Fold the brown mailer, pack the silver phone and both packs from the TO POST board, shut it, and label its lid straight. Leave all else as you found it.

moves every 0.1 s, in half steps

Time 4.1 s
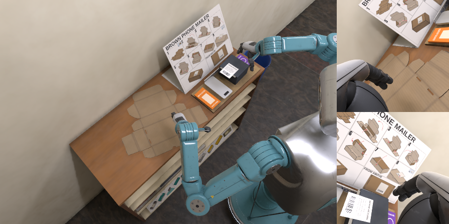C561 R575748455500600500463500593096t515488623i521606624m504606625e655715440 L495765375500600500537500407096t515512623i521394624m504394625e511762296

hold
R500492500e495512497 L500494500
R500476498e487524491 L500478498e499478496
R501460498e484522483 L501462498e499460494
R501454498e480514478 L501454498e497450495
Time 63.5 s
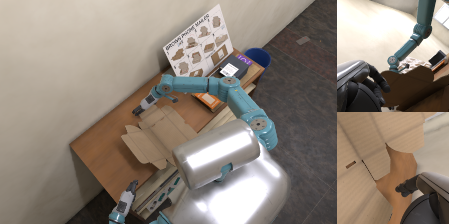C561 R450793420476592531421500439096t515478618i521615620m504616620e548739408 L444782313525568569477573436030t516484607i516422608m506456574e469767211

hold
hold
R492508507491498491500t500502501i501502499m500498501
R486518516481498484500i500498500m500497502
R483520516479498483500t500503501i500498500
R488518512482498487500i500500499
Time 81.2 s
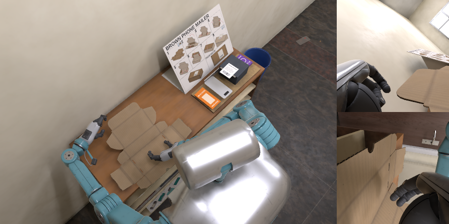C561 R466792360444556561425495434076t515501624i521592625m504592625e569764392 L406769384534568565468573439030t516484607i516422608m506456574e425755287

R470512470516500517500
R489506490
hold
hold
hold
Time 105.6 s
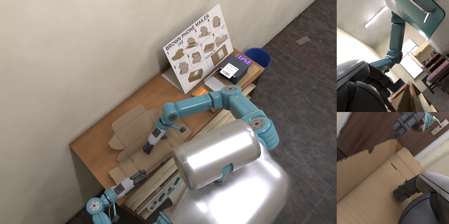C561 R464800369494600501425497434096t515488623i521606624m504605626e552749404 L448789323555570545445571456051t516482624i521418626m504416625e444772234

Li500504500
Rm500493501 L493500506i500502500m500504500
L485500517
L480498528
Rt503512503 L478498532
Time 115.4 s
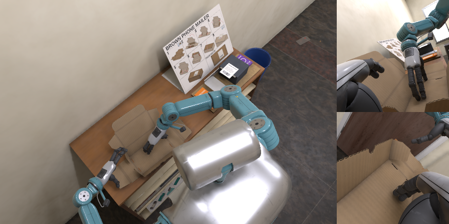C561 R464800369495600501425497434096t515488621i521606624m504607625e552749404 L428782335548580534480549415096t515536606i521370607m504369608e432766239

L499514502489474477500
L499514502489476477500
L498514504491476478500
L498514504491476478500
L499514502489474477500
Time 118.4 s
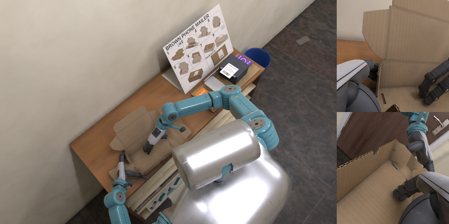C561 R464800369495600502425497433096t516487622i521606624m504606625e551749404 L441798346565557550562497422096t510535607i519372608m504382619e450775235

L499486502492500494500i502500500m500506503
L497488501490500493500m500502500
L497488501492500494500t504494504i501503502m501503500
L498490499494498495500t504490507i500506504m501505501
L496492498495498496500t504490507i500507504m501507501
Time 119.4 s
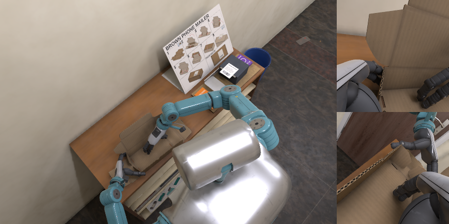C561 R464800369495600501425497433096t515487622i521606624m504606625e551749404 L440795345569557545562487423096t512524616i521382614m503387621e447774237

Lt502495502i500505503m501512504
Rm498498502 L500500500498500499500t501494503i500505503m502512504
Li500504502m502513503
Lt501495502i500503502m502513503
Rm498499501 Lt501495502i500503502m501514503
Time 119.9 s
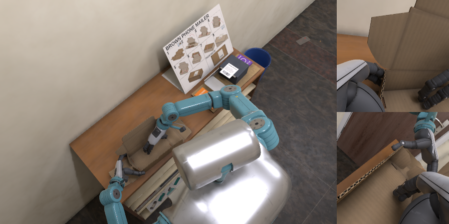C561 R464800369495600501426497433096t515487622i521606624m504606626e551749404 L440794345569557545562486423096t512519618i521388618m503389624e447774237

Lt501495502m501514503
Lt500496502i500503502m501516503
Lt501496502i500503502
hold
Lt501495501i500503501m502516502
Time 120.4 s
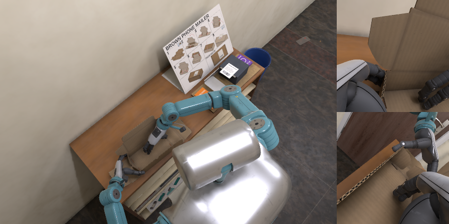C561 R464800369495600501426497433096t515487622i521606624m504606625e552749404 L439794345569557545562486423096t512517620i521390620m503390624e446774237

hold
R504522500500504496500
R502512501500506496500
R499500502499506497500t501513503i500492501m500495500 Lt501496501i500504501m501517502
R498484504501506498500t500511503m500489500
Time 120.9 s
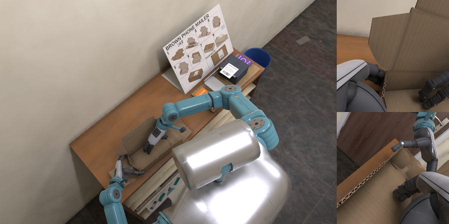C561 R464800369496600501424498435096t517491623i521603625m504605626e552749404 L440794345569557546562486423096t512517619i521391620m504390624e447774237

R500456500502506501500i500493501m500489500
R503422493505504504500t499503500i500496500m500495500
R518412495504500506500t499506500i500492500m500494500
R541424506496500509500t499510500i500489500m500489500
R567448516484500510500t500502500i500499500m500499500
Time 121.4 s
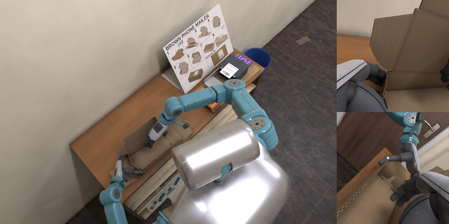C561 R468782369491600503423495437071t515504625i521589625m504590625e557743408 L440794345569557545562486423096t515517619i521393621m504391625e447774237

R587466526473498511500t501513500i500492501m500496500
R586480523468498516500t500501500i500496500m500496500
R564490506470498521500t500502500i500491500m500490500
R544496492475498526500t500502499i500498499m500495499 Lt497495501i501502501m501515502
R534498485476500528500t500502500i500496500m500495500
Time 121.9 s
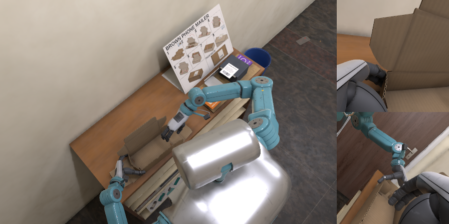C561 R486776371474594479427467440056t515511625i521581626m504582625e584740407 L440794345569557545562486423096t515518619i521393621m504391625e447774237

R534498485476500528500t500503500
R534498485476500528500t500504500i500496500m500498500
R533498487476500528500t500513498i500491499m500496499
R531500486476500528500t500501500i500499500m500499500e547516467
R529514485479500526500i500503500m500501500
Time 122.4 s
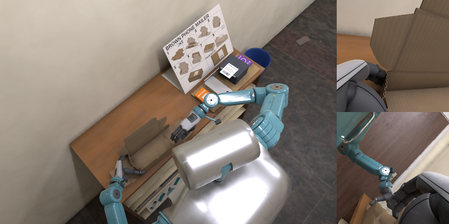C561 R494775366451578460440437451041t516520624i521574625m504578625e600743399 L440795345569557545562486423096t514518619i522393621m505392625e447774237

R526546482488500516500
R519556483494500508500
R510534489
R502510496
hold
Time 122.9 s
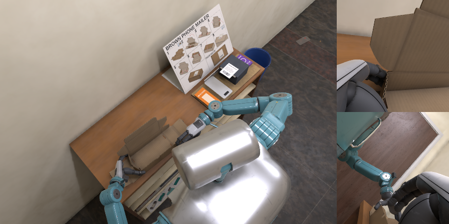C561 R497783362445570455445429456049t515515625i521579625m504579625e603748392 L440795345569557545562486423096t514518619i522393621m505392625e447774237

hold
hold
Lt497492502i499504501m500516502
Lt497491503i499505502
Lt497489503i499507502m500518501
L500502500
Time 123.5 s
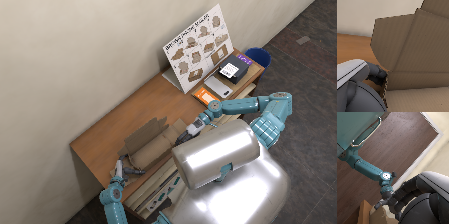C561 R497783362445571456445429455050t515515625i521579625m504579625e603748392 L440794345569557545562486423096t513517620i522394622m505392625e447774237

hold
hold
R496510505
R491520509
R489526510 Lm500520502
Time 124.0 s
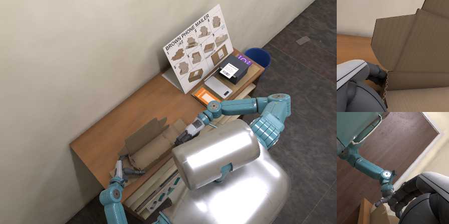C561 R496785364445571456445429455050t515515625i521579625m504579625e602750392 L440794345569557545562486423096t513517620i522394622m505391625e447774237

R488524507
R488522507
R486518507
R482510514
R476502522
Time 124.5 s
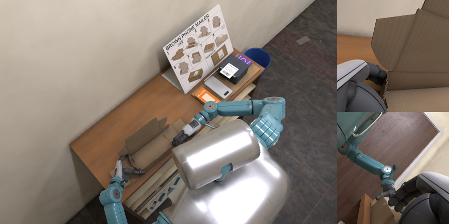C561 R492790366445571455445429455050t515515625i521579625m504579625e598754391 L440794345569557545562486423096t514517620i522394622m505391625e447774237

R475498526e474502512
R473496525
R470496521
R468494516t498501499
R465492508
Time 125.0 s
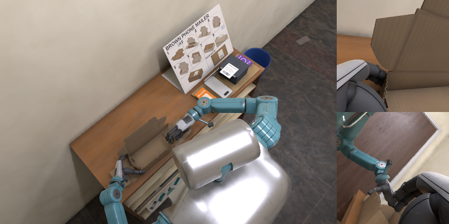C561 R485789372445571455445429455051t517513624i521579625m504579625e590756393 L440794346568557546563487423096t515517620i522393621m505391625e447774237

R466494502t497501499
R464496496t497502500
R466496493
R467498485 Li500508503
R467502476t497507500
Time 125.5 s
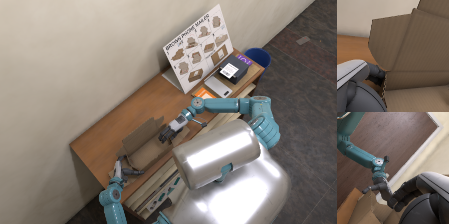C561 R477787370446572456444430455057t516507624i521579625m504579625e584758395 L438794345568557546563487424096t513516620i521392621m504390625e447774236

R469506468t496510500
R473510463t497512500e479514492
R481514460t498513500e486514491
R491514467t499513500
R510500498t501508500
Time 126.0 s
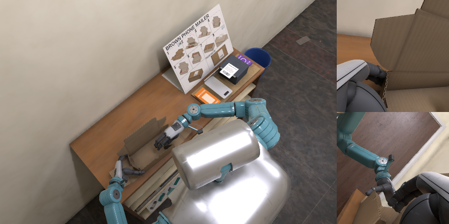C561 R473790363445571456445430455045t512519624i521579625m504579625e579760394 L440794345569557546562486423096t513516620i523393622m505391625e447774236

R524488529t501504500
R531488552t502501500
R535494563t502498500
R539498581t502494500
R539498585t501494500e516478514
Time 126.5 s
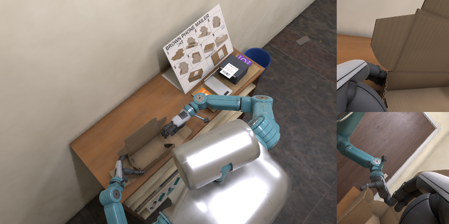C561 R482787379445571456445429455047t515518624i521579625m504579625e585757395 L440794345569557545562486423096t513516620i523393622m505391625e447774237

R526498557
R509500522
Rt500499500
Rt500499500
R498500499
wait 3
R498500499 Lt499490502i498509502m499521502
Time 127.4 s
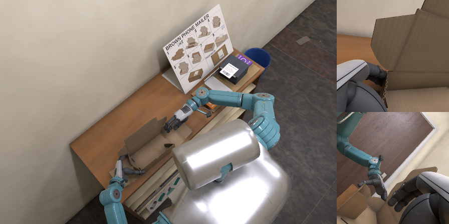C561 R484787384445571456445429455050t515515624i521579625m504579625e586755396 L440794345569557545562486423096t514516620i523393622m505391625e447774237

hold
hold
hold
R487504527510490507500
R473508552520480514500
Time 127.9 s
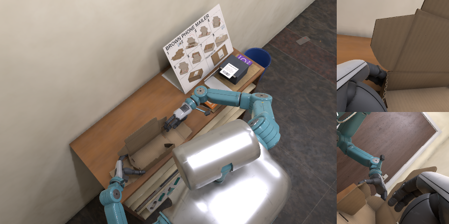C561 R482788388445571456450430449050t515515624i521579625m504579625e584755397 L440794345569557545562487423096t514516620i522393622m505391625e446774237

R463510551524478516500
R460512534522480515500
R462510511514486509500
R469508490
R487504476494508495500m499500501 Lt493490502m502520502
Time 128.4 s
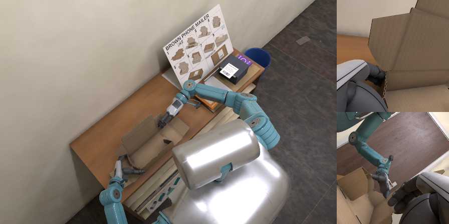C561 R474790392444571458463433436053t514511624i521579625m505579625e568757399 L439794345568557546563486424096t518517621i520392621m503391625e447774237

R503500466484516488500e537504493
R509498462478520485500t501503500i500499500 Lt492489502i502509503
R510496460479520488500t501508500i500497500m500499500
R504494458482516491500t500511500i500496500m500498499
R499492460487510494500
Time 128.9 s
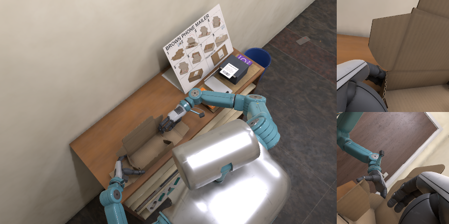C561 R476789383445571456446430453050t517512624i521576625m504578625e578758397 L439794345567557547564487424096t515517621i522392622m504391625e447774236

R490492460t498504500i500503500m500501500
R484494464t497502500
R478496467t497502500
R472500471
R467502476t497505500
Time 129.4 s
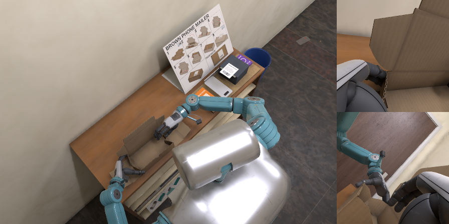C561 R471788375446571456445430455054t516511625i521579625m504579625e577760395 L439795345568557546564486424096t513517620i522393622m505391625e447774236

R465504481t497505499e471506500
R460508486t497508499
R467512495t498507499
R500500509t499504500
R534488521 Lt498490502i499509502
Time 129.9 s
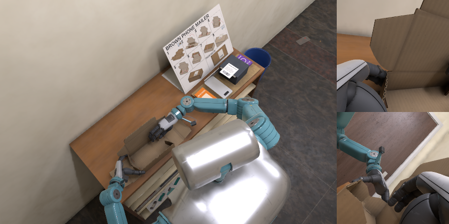C561 R466789374445571455445429455047t514518624i521579625m504579625e571761395 L440795345568557546563486423096t513517620i523393622m505391625e447774236

R556486526t500501500
R563490530t500498500i500502500m500502500
R563488541496500503500t501490500i500508500m500508500
R560484551493500506500t501486501i500511500m500511500e542480504
R560482555492500507500e538480505
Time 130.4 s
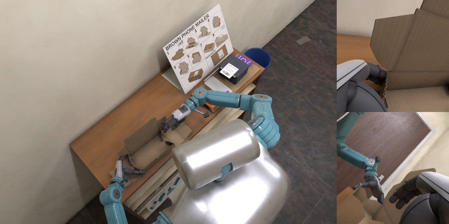C561 R482785385443568454447427457066t514507625i521588626m504588625e584757396 L440795345569557545562486423096t513517620i523393622m505391625e447774237

R560482555494500508500t501494500
R560490555495500506500
R559504552e521498492 Lt499490502i498508502
R552526544
R542540533
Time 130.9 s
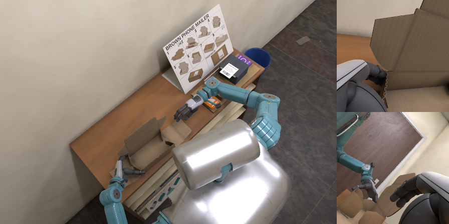C561 R498786398440564452450423460072t515504624i521590625m504590625e591754395 L440795345569557545562486423096t514517620i522393622m505391625e447774237

R522530519
R508512506
hold
hold
hold
R489508495500498500500 Lt499495501i499504501m500510501
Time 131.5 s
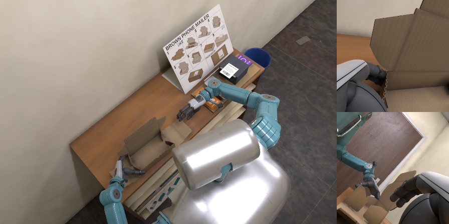C561 R500789399441564452450423460072t515504624i521590625m504590625e591755394 L440795345569557545562486423096t514517620i522393622m505391625e447774237

R480514491 Lt500499500i500500501m500500501
R476516486 Lt500499500i500501500m500501500
R476514484500498500500 Lt500499500i500501500m500501500
R477510483
R475504482
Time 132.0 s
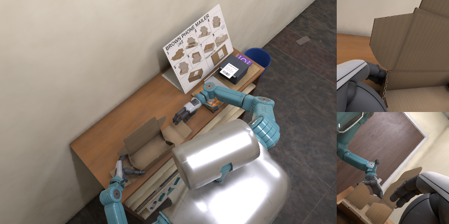C561 R494792396441564451451423459071t515504624i521590625m504590625e586759393 L440795345569557545562486423096t514518620i523391621m505389624e447774237

R474500479t500499500
R474500479 Lt501497501i498496499m499505501
R476500480 Lt501493502i498498499m499507501
R480500482t500499500e493502501 Lt501492503i499501500
R483500485 Lt499494502i500502501
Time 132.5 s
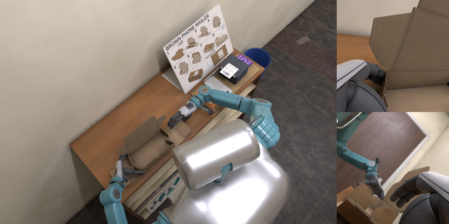C561 R488792391442564451451424459072t515504624i521590625m504590625e583760393 L440795345569557545562486423096t515516621i521389620m505389624e447774237

R484498488t500496500i500503500m500503500 Lm500508501
R485490489496500503500t500495500 Lm500507501
R488484492495500506500 Lt499495501i500501500
R490480493494500508500t500495500i500503500m500503500 Lt498496501i500500499
R492482494494500508500 Lt498497500m500506501
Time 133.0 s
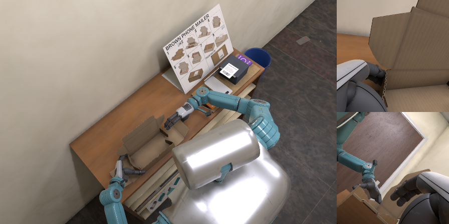C561 R484789388439561449453421461083t515496624i521594625m504594625e582761392 L440795345569557545562486423096t515516621i521389620m505388624e446774237

R492482494494500508500 Lt498496501i500501501m500508502
R491482496494500508500 Lt499493502i500503502m500510502
R488478492490500513500t501504500 Lt500489503i500506502m500511502
R483474490486500516500t501505501e481526475 Lt500490503m500510502
R482476487483500518500t501507501 Lt500491503i500504502m500509502
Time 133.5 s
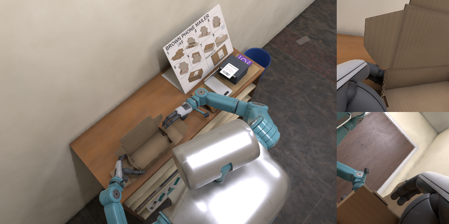C561 R481783386434551444461414467087t515493624i521595626m504595625e579765390 L440794345569557545562486423096t514517620i521389620m505389624e446774237

R482480487483500518500t500506501 Li500503502
R480484486485500517500t500506501e471528468
R478486485488500516500t500503501i500498500m501498500e469528468 Lt500492502i501503501m498508501
R478492485489500515500t500507501i500497500e471522473 Lt501494502i501503501
R482498487490500511500t500514501i500493501m500496500e474518476 Lt500495501i501502500m498507501
